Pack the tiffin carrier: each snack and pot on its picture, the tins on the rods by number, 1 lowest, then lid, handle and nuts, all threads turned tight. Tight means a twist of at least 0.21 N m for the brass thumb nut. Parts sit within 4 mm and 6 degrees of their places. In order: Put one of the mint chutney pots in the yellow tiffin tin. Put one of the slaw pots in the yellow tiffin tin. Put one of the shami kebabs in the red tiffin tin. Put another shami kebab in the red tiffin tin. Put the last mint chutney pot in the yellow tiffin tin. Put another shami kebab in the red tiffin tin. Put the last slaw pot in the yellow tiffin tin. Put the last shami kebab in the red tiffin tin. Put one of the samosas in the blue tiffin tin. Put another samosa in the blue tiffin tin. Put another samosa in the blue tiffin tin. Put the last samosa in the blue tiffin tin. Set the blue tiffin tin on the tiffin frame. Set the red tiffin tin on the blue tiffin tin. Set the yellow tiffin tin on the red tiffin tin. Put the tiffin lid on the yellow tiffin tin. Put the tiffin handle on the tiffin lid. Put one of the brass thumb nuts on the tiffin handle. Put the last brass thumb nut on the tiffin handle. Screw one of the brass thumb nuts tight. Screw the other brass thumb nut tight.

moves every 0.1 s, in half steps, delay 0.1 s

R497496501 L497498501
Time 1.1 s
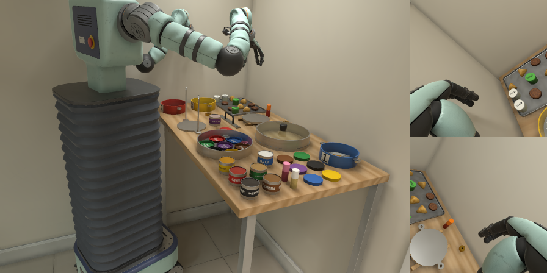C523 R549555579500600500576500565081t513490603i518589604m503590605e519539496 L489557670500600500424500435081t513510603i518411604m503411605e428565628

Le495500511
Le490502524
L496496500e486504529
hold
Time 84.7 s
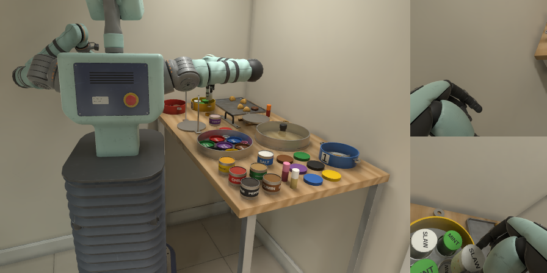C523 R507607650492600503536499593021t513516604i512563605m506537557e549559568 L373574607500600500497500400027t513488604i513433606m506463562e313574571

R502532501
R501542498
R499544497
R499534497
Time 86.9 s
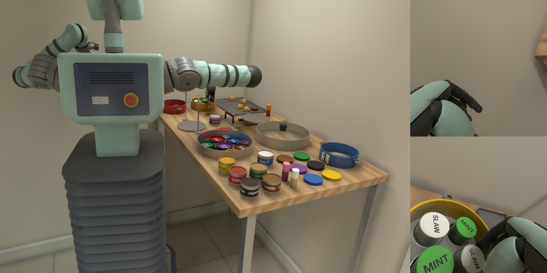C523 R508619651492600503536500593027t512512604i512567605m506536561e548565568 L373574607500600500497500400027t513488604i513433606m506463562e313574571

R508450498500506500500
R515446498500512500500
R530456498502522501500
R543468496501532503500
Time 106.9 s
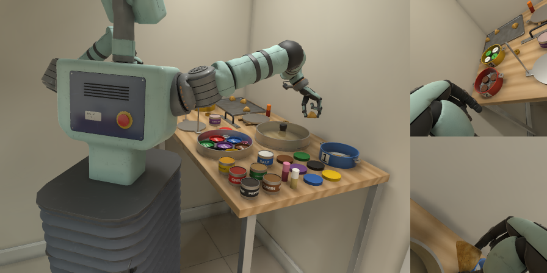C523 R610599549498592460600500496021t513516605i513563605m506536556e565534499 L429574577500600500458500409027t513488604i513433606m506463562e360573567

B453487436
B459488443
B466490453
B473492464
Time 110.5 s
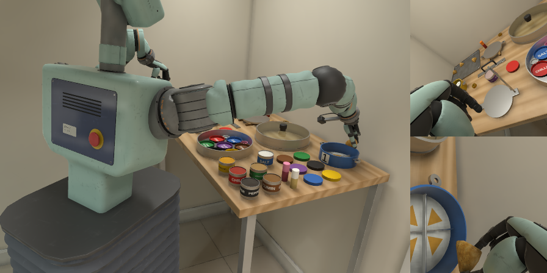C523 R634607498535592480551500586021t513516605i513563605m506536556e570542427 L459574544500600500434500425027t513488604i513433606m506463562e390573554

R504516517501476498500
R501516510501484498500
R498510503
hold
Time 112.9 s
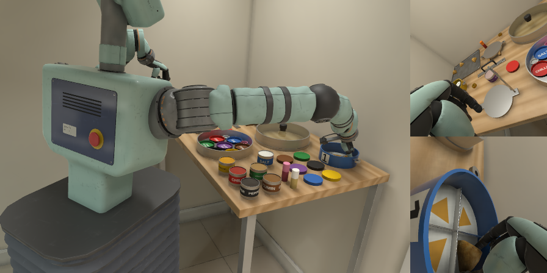C523 R635623501538591486534500594022t513515605i513563605m506536556e570553431 L459574544500600500434500425027t513488604i513433606m506463562e390573554

Rt500498500i500502500
Rt500497500i500502500
Rt500497500i500503500
Ri500502500m500500503
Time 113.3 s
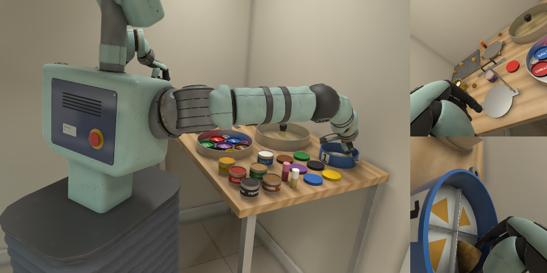C523 R635623501538591486534500594025t513513605i513565605m506536556e570553431 L459574544500600500434500425027t513488604i513433606m506463562e390573554

Rm500500504
Rm500500505
R496492500
R496478500
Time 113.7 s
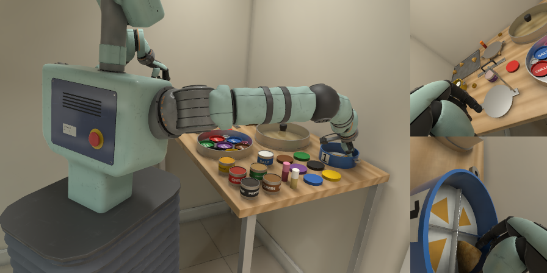C523 R635623501538591486534500594028t513511605i513567605m506536561e570553431 L459574544500600500434500425027t513488604i513433606m506463562e390573554

R497460498e498480499
R494434494500498500500e499466490
R490410489500494500500
R483406478500486500500
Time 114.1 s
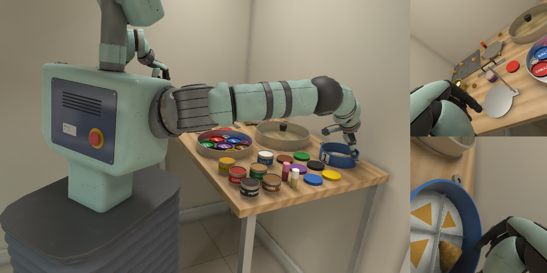C523 R635613501539591486533500594028t513511605i513567605m506536562e570548429 L459574544500600500434500425027t513488604i513433606m506463562e390573554

R477416469500482500500
R481436474499484502500m500500501
R487460483499490502500
R492480490500494500500
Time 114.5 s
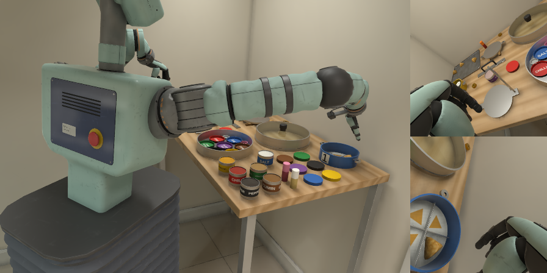C523 R631597495540591491522500598028t513511605i513567605m506536562e570540418 L459574544500600500434500425027t513488604i513433606m506463562e390574554

hold
hold
hold
hold
B504502507
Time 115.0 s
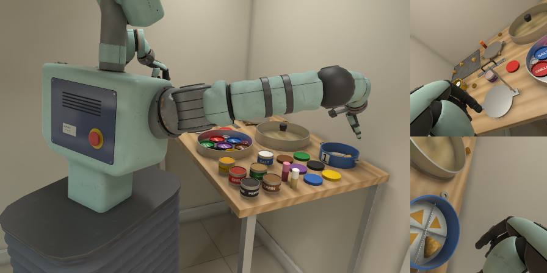C523 R631596495540591491520500598028t513511605i513567605m506536563e570540416 L459574544500600500434500425027t513488604i513433606m506463562e390574554

B512505521
B520509535
B527513547
B533517557
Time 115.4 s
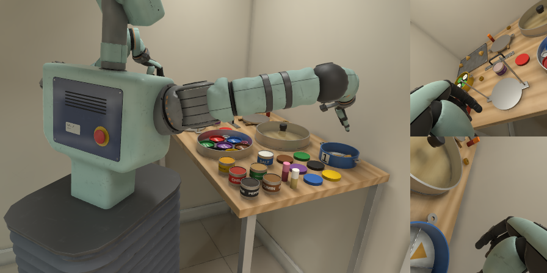C523 R626596516540591495512500599028t513511605i513567605m506536563e571540430 L451573552500600500440500420027t513488604i513433606m506463562e383574556

B537519564
R495492497 B540520570
B540521572
B539520570
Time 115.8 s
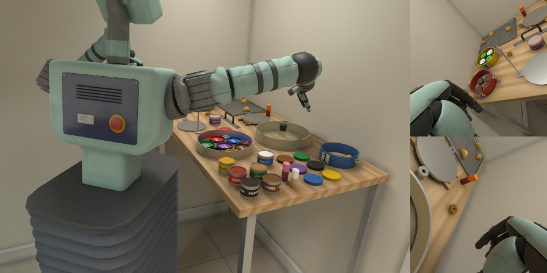C523 R606596573541591503492500600028t513511605i513567605m506536563e570540474 L427574573500600500458500409027t513488604i513433606m506463562e361574562

B537519565
B534517559
B528514549
B521510537
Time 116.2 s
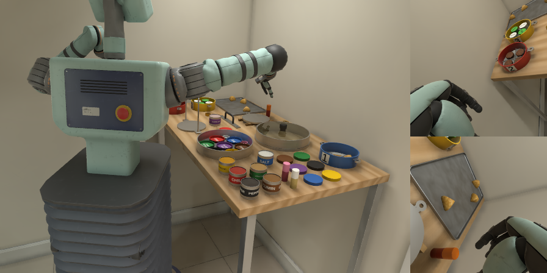C523 R575596622540591511473501596028t513511605i513567605m506536563e559539519 L400574586500600500476500403027t513488604i513433606m506463562e336573563

B513506523
B505502510
hold
hold
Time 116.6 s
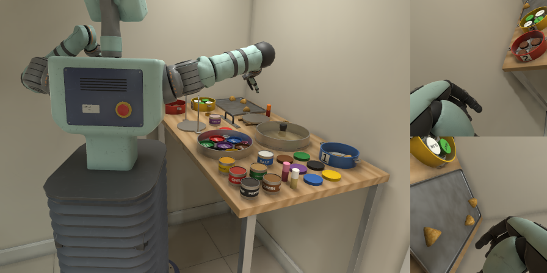C523 R564596635539591513467501594028t513511605i513567605m506536563e553539535 L391574589501600500482500402027t513488604i513433606m506463562e327573562

hold
hold
hold
R497496498500500500500
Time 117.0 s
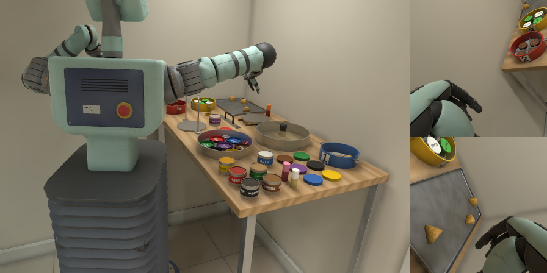C523 R565596634539591513467500594028t513511605i513567605m506536563e553540535 L392574589500600500482500402027t513488604i513433606m506463562e328574562

hold
hold
hold
R495508504500496500500t500498500i500503500
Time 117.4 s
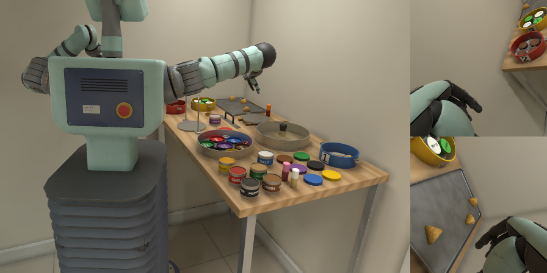C523 R565596634539591513467500595028t513511605i513567605m506536563e553540535 L392574588500600500482500402027t513488604i513433606m506463562e328573562

R490520512500492500500
R482538522500488500500
R477554528500484500500
R478560531502482501500t500499500
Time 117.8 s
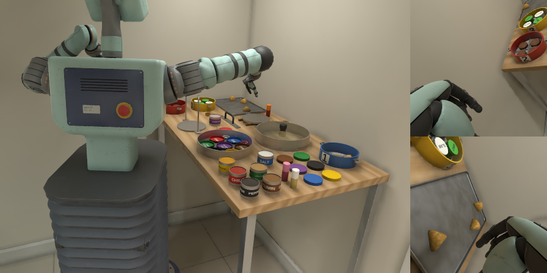C523 R563601637538591515462501592031t513509605i513570605m506536563e552543539 L392574589500600500482500402027t513488604i513433606m506463562e328574562

R480554528503484499500
R486540519501490498500
R490524508500494500500
R494510501
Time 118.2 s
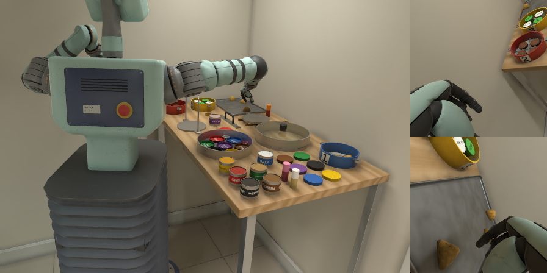C523 R559615644535592519451500587032t513509605i513570605m506536563e548553546 L392574589500600500482500402027t513488604i513433606m506463562e328574562

hold
hold
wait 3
R497494498
hold
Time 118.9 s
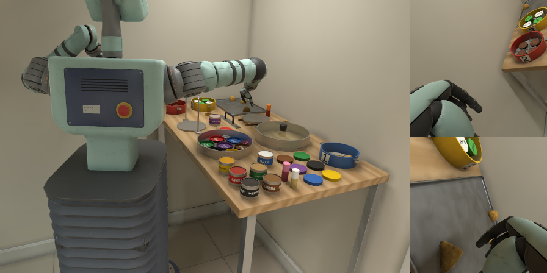C523 R559616644535592520451500587032t513509605i513570605m506536563e547554547 L392574589500600500482500402027t513488604i513433606m506463562e328574562

R498494499
hold
hold
R498506496
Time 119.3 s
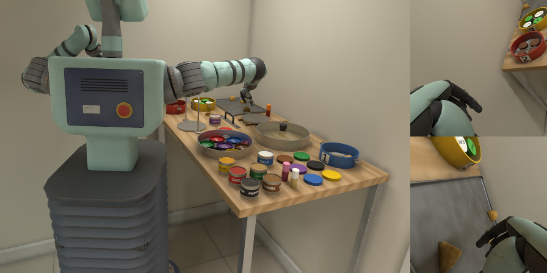C523 R559615645535592520451500587032t513509605i513570605m506536563e547554547 L392574589500600500482500402027t513488604i513433606m506463562e328574562

R498518496501500498500
R498526496
R498530496
R497524498
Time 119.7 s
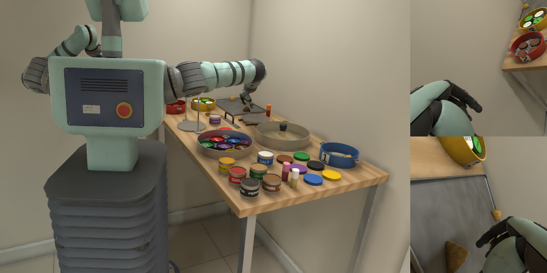C523 R559619644536591520451500587032t513509605i513570605m506536563e547556547 L392574589500600500482500402027t513488604i513433606m506463562e328574562

R497514498
hold
hold
hold
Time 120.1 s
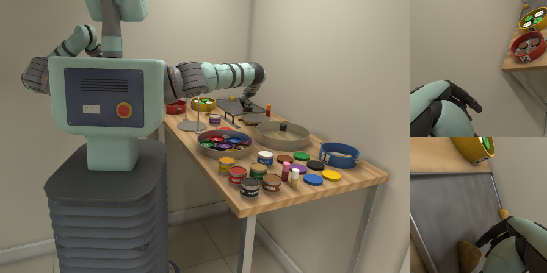C523 R559624644536591520451500587032t513509605i513570605m506536563e546559548 L392574589500600500482500402027t513488604i513433606m506463562e328574562

Rt500502500i500497500
Rt500505500i500495500
Ri500495500
Rt500505500i500495500
Rt500504500i500495500
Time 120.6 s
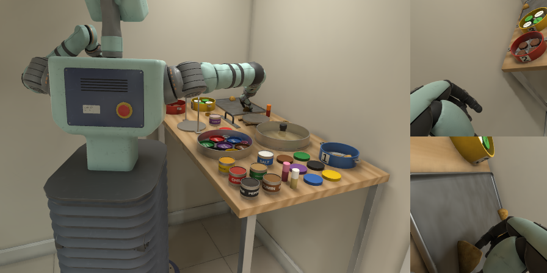C523 R559624644536591520451500587026t513512605i513565605m506536563e546559548 L392574589500600500482500402027t513488604i513433606m506463562e328574562

Rt500504500i500495500
Rt500501500i500499500
Rt501505499i501495499m500500498
Rm500500497
R498488496t501506499i501494499
R498476496t500506499m500500497
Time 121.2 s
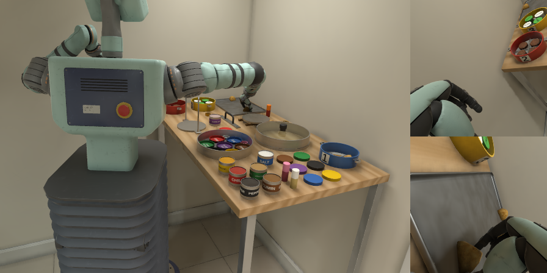C523 R559624644536591520451500587022t513514604i513562605m506536560e546559548 L392574589500600500482500402027t513488604i513433606m506463562e328574562

R498460496m500500497e501480503
R497446498e500472500
R498432499t500504500i500496500m500500498e500468500
R498424496
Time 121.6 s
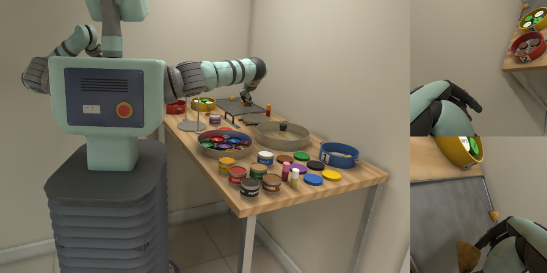C523 R559615644536591520451500587022t513515604i513562605m506536557e547554547 L392574589500600500482500402027t513488604i513433606m506463562e328573562

R498430496
R498442496
R497456498
R498470499
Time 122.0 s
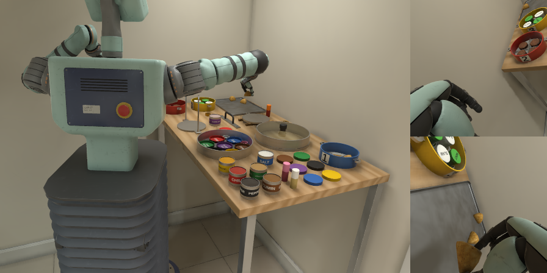C523 R559601644536591520451500587022t513515605i513562606m506536556e548547545 L392574589500600500482500402027t513488604i513433606m506463562e328574562

R499484497
hold
hold
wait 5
R497498493500506500500
